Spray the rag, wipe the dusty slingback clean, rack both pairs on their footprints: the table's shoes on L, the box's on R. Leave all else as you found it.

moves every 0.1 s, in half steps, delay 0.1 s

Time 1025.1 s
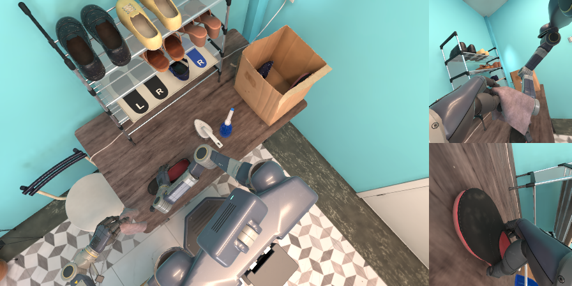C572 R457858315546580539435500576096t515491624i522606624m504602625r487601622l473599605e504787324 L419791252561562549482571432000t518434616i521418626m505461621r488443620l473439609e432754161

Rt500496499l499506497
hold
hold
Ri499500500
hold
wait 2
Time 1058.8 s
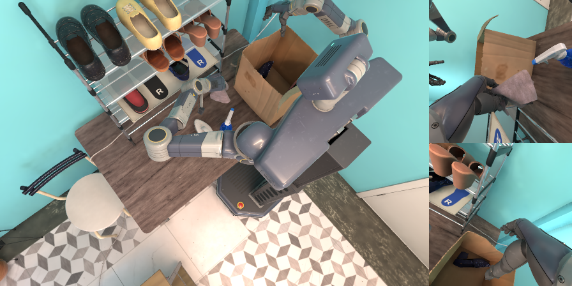C572 R574736456501600492440507580096t515491624i521602625m504602625r487603622l473598605e656725443 L511784412492582557401500486000t517435616i520418626m505459622r488442621l473439609e463713315

R514544474485506478500e509458505
R525556466480510471500e509448505
R540562465477514467500e511442501 Lr500499500
R554564463477520462500e512436500
R568562464479526459500e505430498
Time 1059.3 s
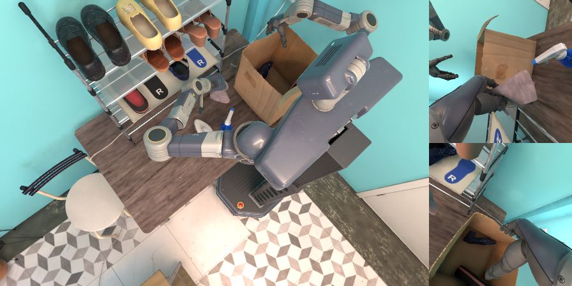C572 R584752447527592472456538582096t515491624i521602625m504602625r487603622l473598605e659710443 L511784412492582557401500486000t517435616i521418626m505459622r488443621l473439609e463713315

R576554464481528460500e506430494 Lr500501500
R580542466483530461500e499434493
R575532471486530463500e498440495
R565522476491526470500e497452494 Lr500499500
R551512482494520478500e497464494
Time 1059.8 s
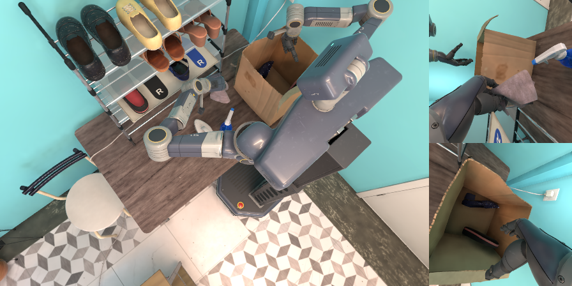C572 R604762439546574451494558582096t515491624i521602625m504602625r487603622l473598605e660693441 L511783412492582557401500486000t517435616i520418626m505459622r488443621l473439609e463713315

R533506486496512486500e497478496
R515502493499506493500 Lr500501500
hold
hold
R502524496497500496500t500499500i500501500m500502500r500502500l499504498 L497526501r500499500
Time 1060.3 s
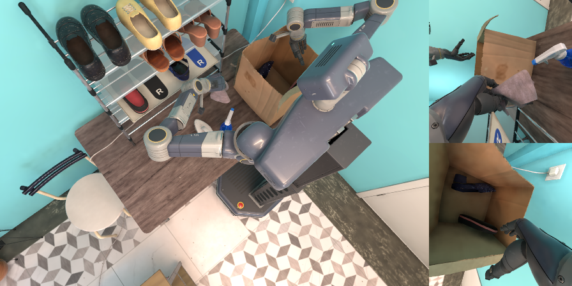C572 R610763437548569446506559580096t515491624i521602625m504602625r487603622l473598605e660690440 L511784412492582557401500486000t517435616i520418626m505459622r488443621l473439609e463713315

R503552495495504493500t500497499i500504499m500505500r500504500l499506497 L494554506
R504576497494508490500t500497499 L492578510
R505592498493508487500 L490594510r500501500
R507600495493508487500e462560527 L490600510
R508598493493508487500e462560523 L490598510t500496498i500504500m500501499e515546506
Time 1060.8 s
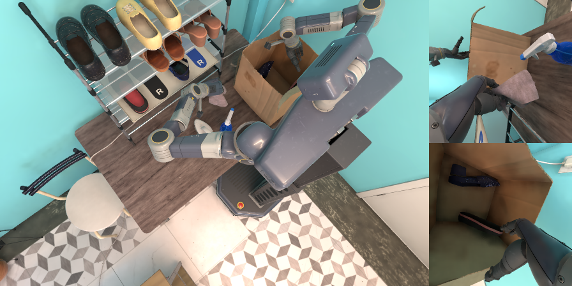C572 R611782437551561439516563576096t515488623i521604625m504606625r487607622l472604602e652704447 L509803415492582557401500486000t517435616i520418626m505459622r488443621l473439609e466731318

R508596493493508487500e463564518 L490598510t501492496i500507500m500502499e534582512
R507594495495508488500e461568513 L489598512t501489493i500509500m501503499r500499500
R506590497495508488500e463562509 L492594507500498500500t502486490i500512499m501504498
R506584497496508491500 L493584505t503483487i500515498m501504497r500500499
R504578497497506494500 L495576504t503482486i499516498r500502499
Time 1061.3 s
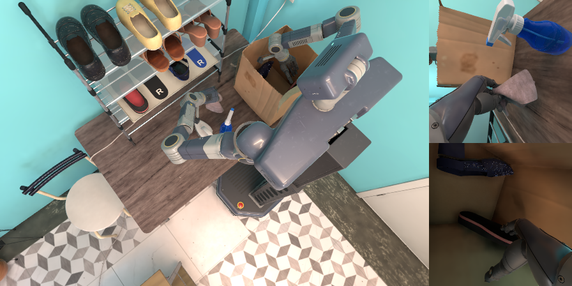C572 R613810435552549430531565569096t515488623i521604625m504607625r487607622l472604602e643722450 L506833418492582557401500485000t518433615i521419626m505463620r488443621l473439609e477751322

R504572497497504494500 L499566502t502488491i499511499m500501500r500503499
R504568497498502495500 L500562500t500495497i500506500m499497503r500501500
R504566497500502496500 L498558499t500502501i500502500m499495503r500499501
R503562499500504496500 L499554497t500503501i500501500r500498501
R503556499499504497500e482550483 L501548498r500498501
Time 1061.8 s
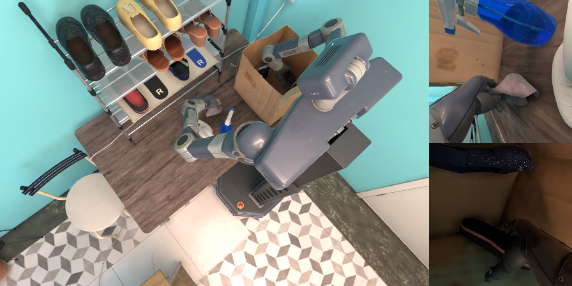C572 R614830435552544427538565566096t515488623i521604625m504607625r487607622l472604602e635736448 L506850419492582557401500485000t517434616i521418626m505460622r488444621l473439609e488761328

R501540498499502497500e489542483 L501534498i500502500
R501524498 L502520496r500499500
L500510496t499512505m499491503r500495500l500496500
L499502497t498532509i500504500m498476505r500486501l500489500
R501498498500500500500 Lt498540507i500504499m498470503r500488500l499484500
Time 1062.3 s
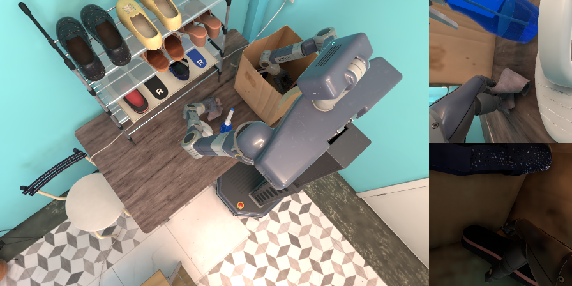C572 R614836435552543426539565565096t515488623i521604625m504607625r487607622l472604602e634742445 L506856419491582557401500485000t517442619i521419626m504454624r488440621l473436610e492764331

Lt499529503i500504499m500474500r500486500l500488500
Lt499520500m502480498l500493500
Li500504500m503485499
Li499505500m503488500
Li498506499
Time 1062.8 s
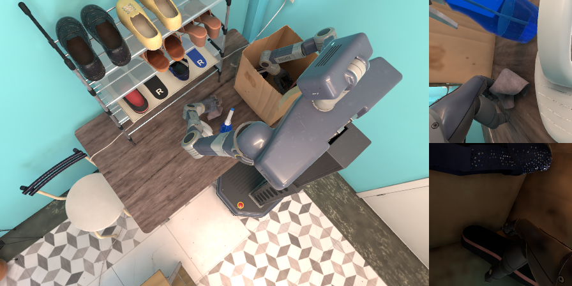C572 R614836436552543426539565565096t515488623i521604625m504607625r487607622l472604602e634742445 L506856419491582557401500485046t515482624i522420625m504422624r488423622l472421610e492764331

Li498507500
Lt500501500m502496501
Lm501497501
Li498506499m501498501
Li497505499m501499501
Lm501500501
Lm501500501
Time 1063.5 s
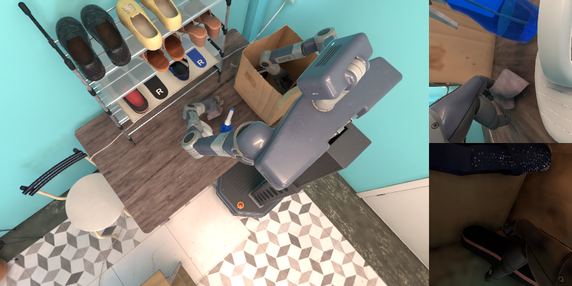C572 R614836436552543426539565565096t515488623i521604625m504607625r487607622l472604602e634742445 L506856419491582557401500485044t515483624i521426625m504421625r488423622l472421610e492764331

Lm501500501
Lm501501501
Li498501499
hold
Li498499500m502501501
hold
Li499498500m502502500
hold
Li499497500m502503500
hold
Li499496500
Li498495500m501504499
hold
Li498495501m501505499
Li499494501
hold
Li499494500m502506498
Lm502507498
hold
Li499493500
Lm502508498
hold
Li499492500
Lm501509498
hold
Li499491500
Li499491501m502509498
Li499490501m502510498
hold
hold
Lm502510498
Lm502511498
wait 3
Li499491499
hold
Lm501511497
Li498490500m501511498
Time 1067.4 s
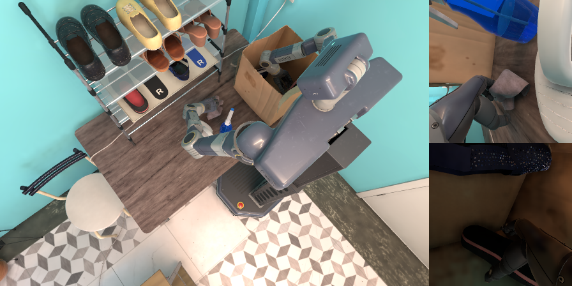C572 R614836436552543426539565565096t515488623i521604625m504607625r487607622l472604602e634742445 L506856419491582557401500485046t515483624i521422626m504423625r488423622l472421610e492764331

hold
hold
hold
hold
Lm502509498
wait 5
Lm502508498
hold
hold
Li498490500
Li498490500
Li498491500
Li498491500
Li498491500
Li498491501
hold
hold
Lm503508499
Li497493499
Li497494499
hold
hold
Li497494499
hold
hold
Li497494500m502507499
R504504493502500501500 L501490498t500509500i497484499m503497499r500491500l500491500
R510512485504498502500 L498474499t500512500i496478498m503491500r500487500l501490500
R514518478503498504500e521520482 L498454499i496479497m504491499r500490500
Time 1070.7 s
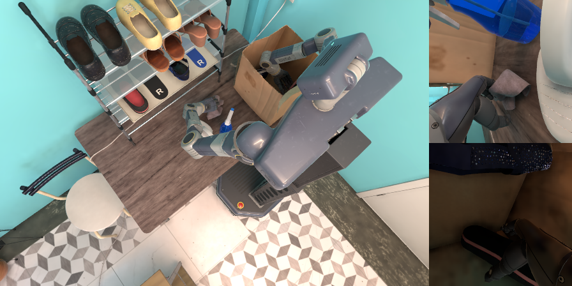C572 R615837434552544427538565566096t515488623i521604625m504607625r487607622l472604602e635742445 L506854419491582557401500485061t515491624i521413625m504415625r488415622l472412610e490763329

R519520474e526526478 L499440497t500505500i496484497m504496500l500496499
R519518474502498501500e518518485 L499430493t500506500i495486497m504497500r500495500l499493498
R515514476 L503422486t500506500i495487497m504498500r500495500l499493497
R512510482 L504420480i495490498m504500501r500496500
R507508488e507512488 L506422476i495494499m504504501
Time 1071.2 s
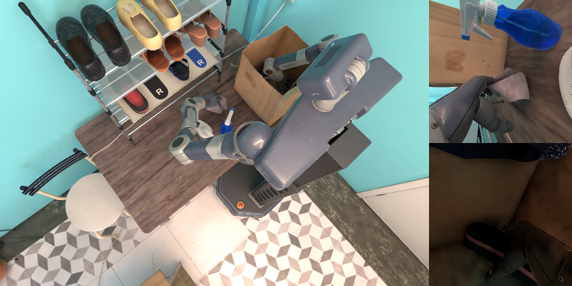C572 R620842429552545428537564567096t515488623i521604625m504607625r487607622l472604602e640747441 L506834417491582557401500485086t515500624i522398624m504401624r488406622l473408608e478752320

R504504493t500513502i500491501m500491500r500492500l501494503e506512489 L507434479i495497499
Rt500517502i500488501m500488500r500488500l501491505 L506456485i495500499m504507501
R501500498t500515501i500488500m500488500r500489500 L503476490i495501499m504508500
Rt500510500i500505500m500488500r500489500l500493503 Li495501500m504507501
Rt500497500m500488500r500489500l500503499 Li495500500m504507501
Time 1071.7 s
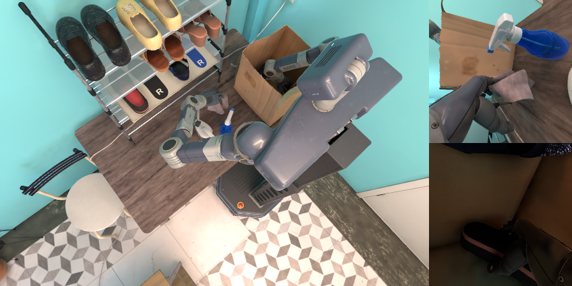C572 R620843428552545428537565567078t515502624i521596626m504592625r487592622l472596606e641748439 L507824413491582557401500485083t515501624i521402625m504404625r488406622l473408608e472744316

Rt500502500i500500499m500501500r500501500l500502499 Li495500500
Rt500523500i499485501m501499500r501500500l500502499 Li495500499
Rt501543495i499477500m501495499r500498500l500501500 L501498498i495500499
R501498498t503551489i499475499m500487498r500494500
Rt503549489m500486498l500498501 Lm504503500
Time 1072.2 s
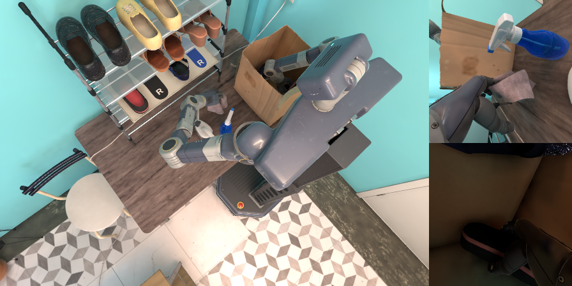C572 R620843428552545428537565567073t515505625i521594626m504592625r487592622l472599605e641748439 L507824413491582557401500485079t515501624i521405625m504407625r488406622l473408608e472744316

Ri500474499r501493500l500496502 Lm504502500
hold
Lm504501500
Rr500493500 Li494499500
hold
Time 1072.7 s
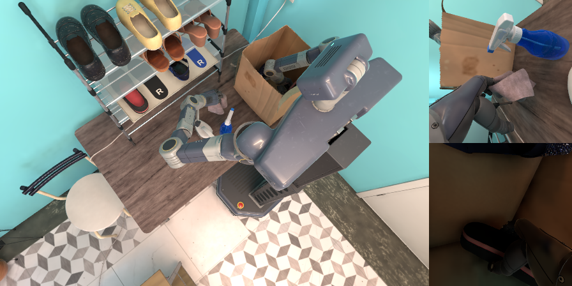C572 R620843428553545428537565567073t516504625i521593626m504591625r488592622l473599605e641748439 L507824413491582557401500485080t515501624i521405625m504407625r488406622l473408608e472744316

Lm504501500
Li495501499m505501500
hold
hold
Li495501500m505500500
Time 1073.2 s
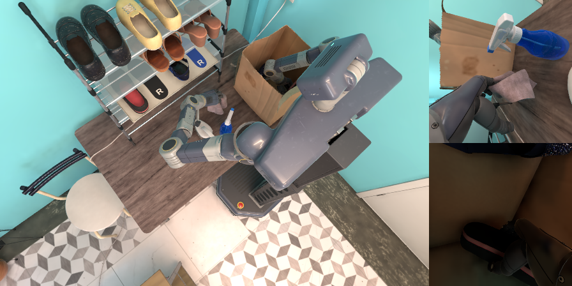C572 R620843428553545428536565567073t516504625i521593626m504591625r487592622l472599605e641748439 L507824413491582557401500485080t515501624i521405625m504407625r488406622l473408608e472744316

hold
hold
Lm505499499
hold
Li495502499
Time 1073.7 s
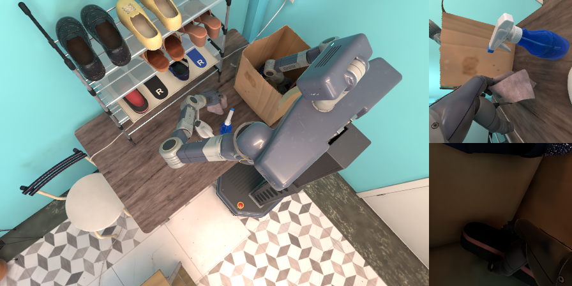C572 R620843428553545428536565567073t516504625i521593626m504591625r487592622l472599605e641748439 L507824413491582557401500485081t515501624i521404625m504406625r488406622l473408608e472744316

Li495503500m505499500
hold
hold
Li495503500
Li495504500m506499500
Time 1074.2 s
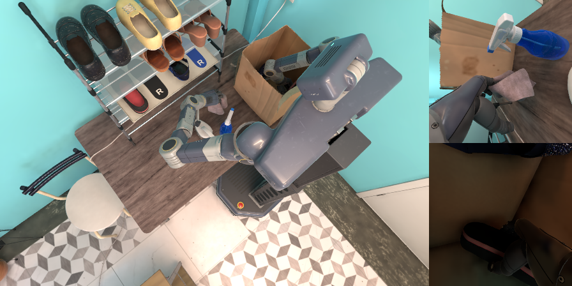C572 R620843428553545428536565567073t516504625i521593626m504591625r487592622l472599605e641748439 L507824413491582557401500485080t515501624i521404625m504406625r488406622l473407608e472744316

hold
Lm506498500
hold
hold
Rt501548489
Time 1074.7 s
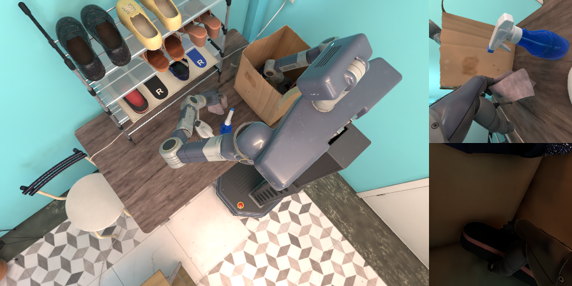C572 R620843428553545428536565567073t516504625i521593626m504591625r487592622l472599605e641748439 L507824413491582557401500485080t515501624i521405625m504407625r488406622l473407608e472744316

Li495504500m506497500
hold
hold
Li494504500
Lm505497500
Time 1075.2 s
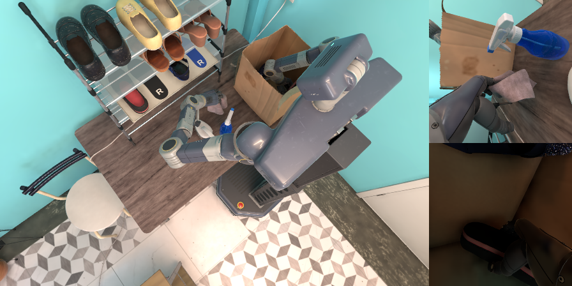C572 R620843428553545428537565567073t516504624i521593626m504591625r487592622l472599605e641748439 L507824413491582557401500485080t515501624i521405625m504406625r488406622l473407608e472744316

hold
hold
L502502496492492493500t500505500i494499500m506491499r500494500l500493497
L503506495484482487500t500511499i493494500m507482499r500488500l499488494
L502510492479474484500i493494499m507481498
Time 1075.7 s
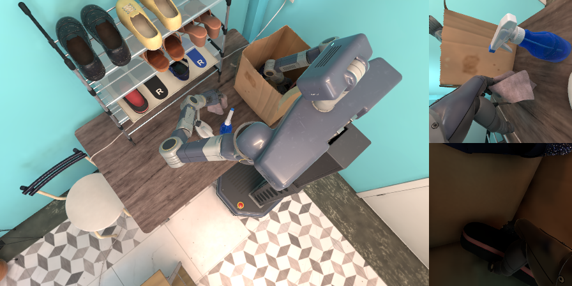C572 R620843428553545428537565567073t516504624i521593626m504591625r487592622l472599605e641748439 L507825413492587549403505476096t514509624i521396625m504396626r487396622l472399604e472744318

L502512488474470481500i493495498m507485498
L504512489473468478500m506490498
L503514490473468478500i493501500
L501514489473466478500i494504501m506498499l500498499
L501514489473466478500i494506501m505500500
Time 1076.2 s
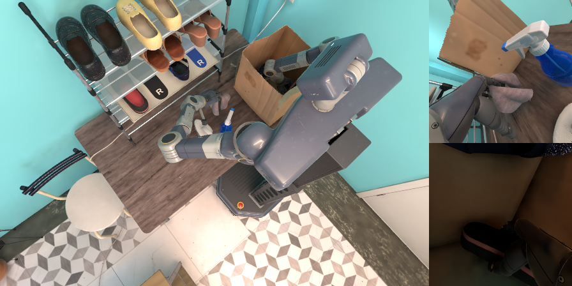C572 R620843428553545428537565567073t516504624i521593626m504591625r487592622l472599605e641748439 L508829409500597524418514444096t515512623i520393624m505386624r488394622l472397603e471740322

L501514489473468478500i494507501m505502500
L502516488473468478500i495506501m505503500
L501514489475470479500i496505501m505503500
L500512491478474481500i496505501m504503500
L500508491484480487500i497505501m504503500
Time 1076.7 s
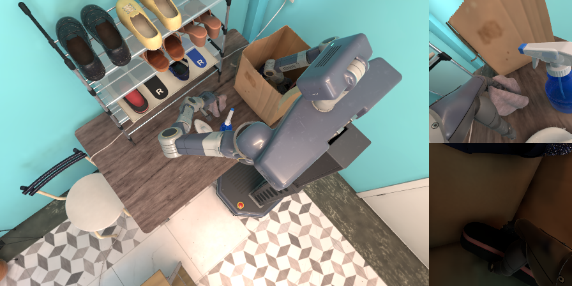C572 R620843428553545428537565567073t516504624i521593626m504591625r487592622l472599605e641748439 L508833406515599504438512422096t515512623i519400625m505390625r488394622l472396602e471739325

L501506494489488492500i497504501m504503501
L499502497495494497500i498504501
L501500498m503502500
hold
Li498500500
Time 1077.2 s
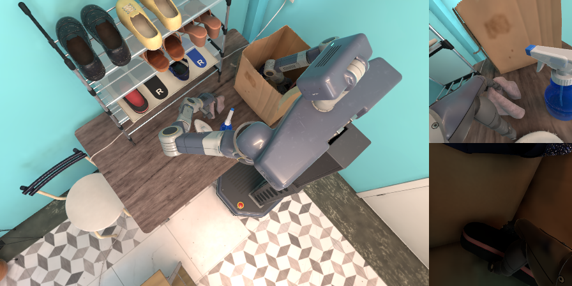C572 R620843428553545428537565567073t516504624i521593626m504591625r487592622l472599605e641748439 L509834405518598500444510418096t515512623i519405627m506394625r488394622l472396602e471739326

Li499499500m502501500
hold
Li499499499m501501500
Li499498499
Li500497499
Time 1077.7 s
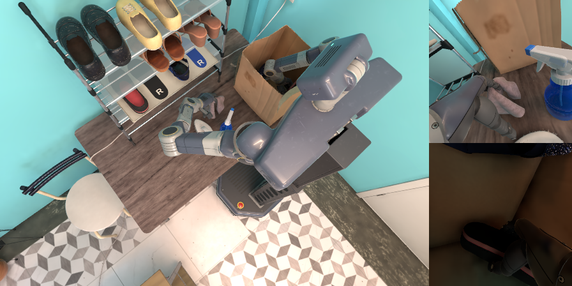C572 R620843428553545428537565567073t516504624i521593626m504591625r487592622l472599605e641748439 L509834405518598500444510418096t515512623i519405626m505393625r488394622l472396602e471739326

Li500496499
Lm500502501
hold
Li501493499m499502500
Lt506497501i502490498m499501500
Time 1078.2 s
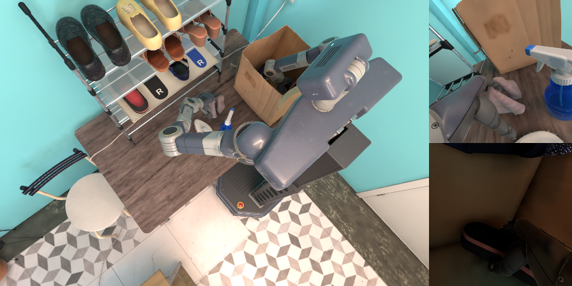C572 R620843428553545428537565567073t516504624i521593626m504591625r487592622l472599605e641748439 L509834405518598500444510418096t515512623i520402626m505392625r488394622l472396602e471739326

Lt528481502i505477491m500491499r499495499l499499500
Lt552447491i508468482m501477493r497482493l495495497
Rt500548489i500474499 Lt548419471i510466476m502461480r494474487l489489492
Lt523424463i509474476m502465476r492469477l486484485
Lr493478480l487487486
